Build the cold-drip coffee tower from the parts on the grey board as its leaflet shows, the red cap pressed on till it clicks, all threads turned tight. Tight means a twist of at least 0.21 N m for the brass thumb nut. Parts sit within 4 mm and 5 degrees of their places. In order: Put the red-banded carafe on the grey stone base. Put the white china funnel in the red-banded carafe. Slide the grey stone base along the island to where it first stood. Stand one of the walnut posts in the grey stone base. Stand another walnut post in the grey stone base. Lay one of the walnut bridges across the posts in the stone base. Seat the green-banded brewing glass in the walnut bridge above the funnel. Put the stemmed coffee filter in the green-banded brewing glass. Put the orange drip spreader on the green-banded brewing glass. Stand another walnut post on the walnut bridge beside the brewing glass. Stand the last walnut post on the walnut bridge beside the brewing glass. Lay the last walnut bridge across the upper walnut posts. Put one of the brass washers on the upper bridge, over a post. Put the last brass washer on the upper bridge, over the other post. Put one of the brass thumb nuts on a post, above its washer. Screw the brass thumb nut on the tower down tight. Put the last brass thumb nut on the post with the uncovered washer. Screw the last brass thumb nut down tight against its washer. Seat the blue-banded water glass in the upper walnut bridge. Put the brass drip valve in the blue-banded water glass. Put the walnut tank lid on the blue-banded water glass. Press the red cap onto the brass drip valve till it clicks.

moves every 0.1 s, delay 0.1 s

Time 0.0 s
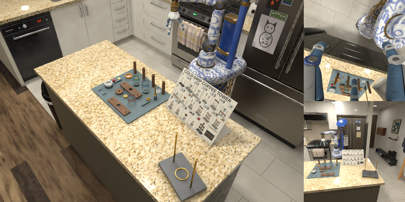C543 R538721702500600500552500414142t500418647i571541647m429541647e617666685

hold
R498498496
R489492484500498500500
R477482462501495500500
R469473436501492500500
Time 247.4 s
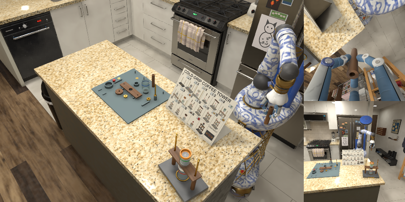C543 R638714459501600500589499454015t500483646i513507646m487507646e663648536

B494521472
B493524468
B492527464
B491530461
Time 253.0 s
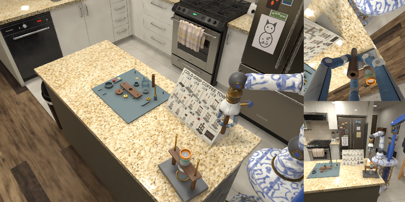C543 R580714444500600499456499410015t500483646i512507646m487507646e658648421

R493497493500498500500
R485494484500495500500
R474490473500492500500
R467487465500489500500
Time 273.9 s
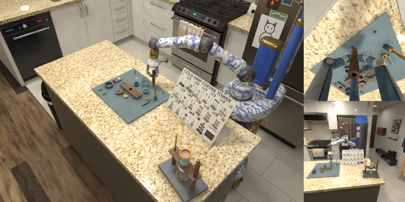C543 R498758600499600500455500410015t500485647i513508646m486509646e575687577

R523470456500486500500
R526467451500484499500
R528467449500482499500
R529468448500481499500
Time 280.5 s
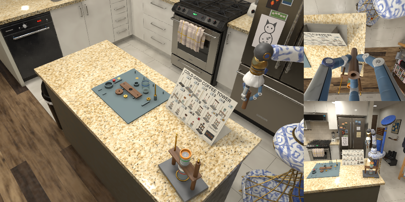C543 R609695469500600499515499401015t500484646i514507646m486507646e688652473

B492523476
B493520480
B494518483
B495514486
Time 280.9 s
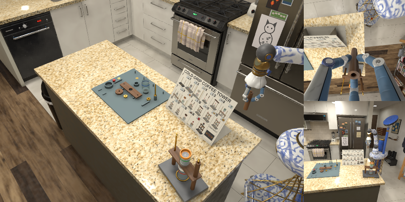C543 R611695467500600499508499400015t500484646i514507646m486507646e690652465

B496511488
B498508492
B499504496
B500503498
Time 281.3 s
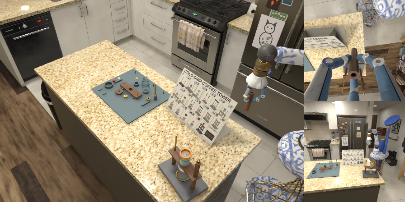C543 R612695466500600499505499400015t500484646i514507646m486507646e690652461

B502507494
B505515488
B508524482
B510532476
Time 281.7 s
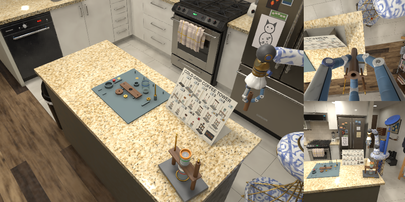C543 R610695465499600499502499400015t500484646i514507646m486507646e689652459

B513539470
B516546464
B518552460
B520557456
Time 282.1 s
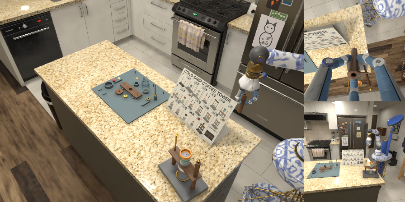C543 R602695463499600499495499400015t500484646i514507646m486507646e680652450

B521561453
B522563451
B522564450
B523564451
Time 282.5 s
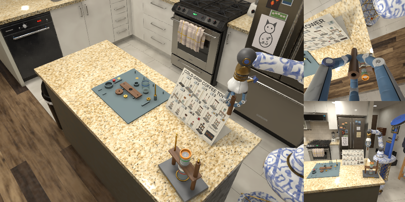C543 R587695459499600499480499402015t500484646i514507646m486507646e664652436

B522563452
B521560454
B519556456
B518551460
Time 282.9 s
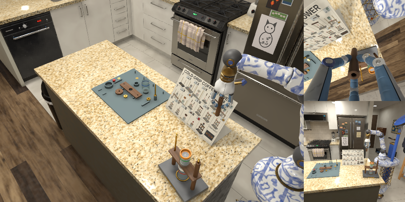C543 R574695457499600499468499405015t500484646i514507646m486507646e645652424

B516546465
B513539470
B510531476
B507523483
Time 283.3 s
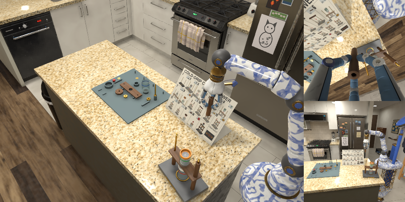C543 R562695458499600500457499410015t500484646i514507646m486507646e630652417

B505514489
hold
hold
hold
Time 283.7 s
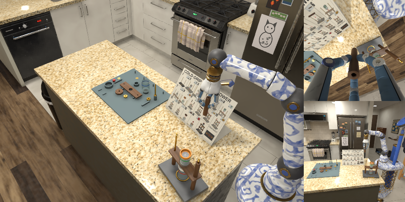C543 R559695458499600500455499411015t500484646i514507646m486507646e625652415

hold
hold
hold
hold
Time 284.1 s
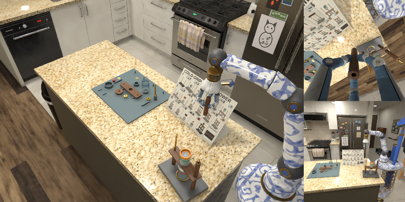C543 R559695458499600500455499411015t500484646i514507646m486507646e625652415

hold
R491501496500498500500
R480501490500495500500
R467503484500490500500
R457503479500486500500
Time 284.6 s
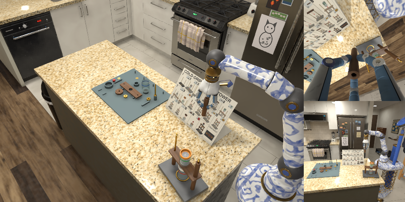C543 R556695456499600499458499409015t500484646i514507646m486507646e623653416

R449504475500481501500
R446505474500479501500
R449504475500480501500
R455504478500484501500
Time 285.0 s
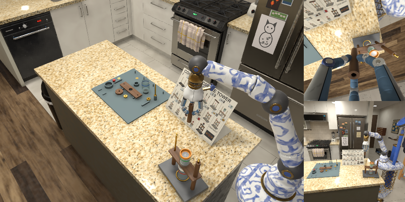C543 R536697447500600499482499402015t500484646i514507646m486507646e608660421

R466503483500489501500
R477502488500494501500i488489492
R489501494
hold
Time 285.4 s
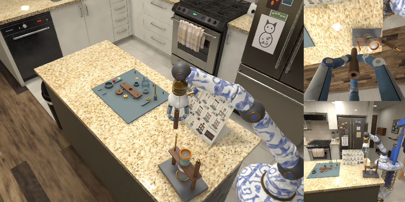C543 R520698440499600499499499400015t500484646i514507646m486507646e591671420

R500499500500500500500
hold
R500500500
hold
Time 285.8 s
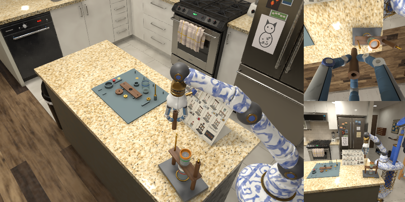C543 R520698439499600499499499400015t500484646i514507646m486507646e589673420

hold
hold
R503501494
R507502488
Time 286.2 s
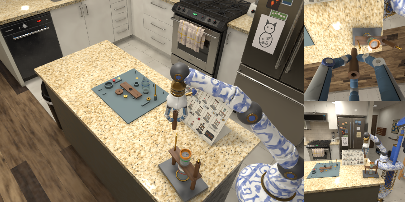C543 R520698439499600499499499400015t500484646i514507646m486507646e590672420

R509503486501500500500
R508505489
R504505494
hold
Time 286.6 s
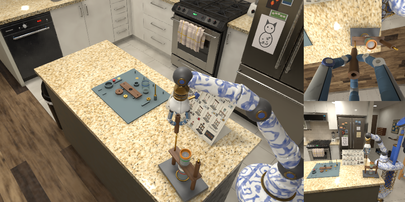C543 R522700434500600500499500400015t500484646i514507646m486507646e597666418

hold
R500499500
hold
R500502499
R500504499
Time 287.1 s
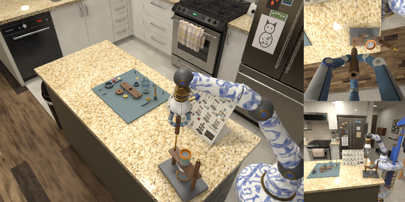C543 R523701434499600500499500400015t500484646i514507646m486507646e598665418

R501504500
R501504500
R500505500
R500505500
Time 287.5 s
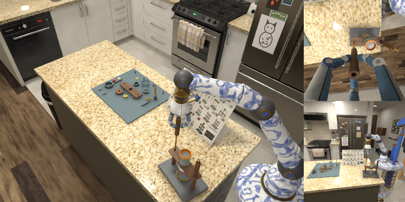C543 R523702434499600500499500400015t500484646i514507646m486507646e599664418

R500505500
R501505500
R501505500
R501504500
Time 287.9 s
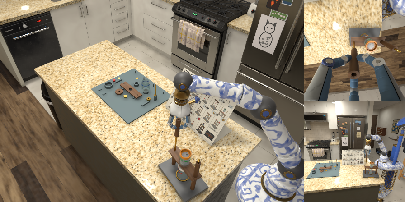C543 R523705434499600500499500400015t500484646i514507646m486507646e600664418

R500502500
hold
hold
R500511500i489491494m511491493
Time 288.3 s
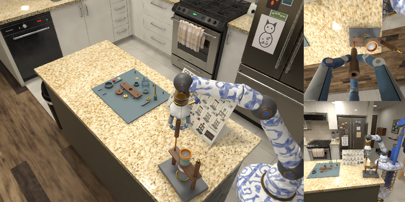C543 R523706434499600500499500400015t500484646i514507646m486507646e600664418

R501523500t499512494i492492495m509492495
R501530500t499511495i493493496m508493496
R501533500t500510496i494494497m507494497
R500535500t500509496i495495497m506495497
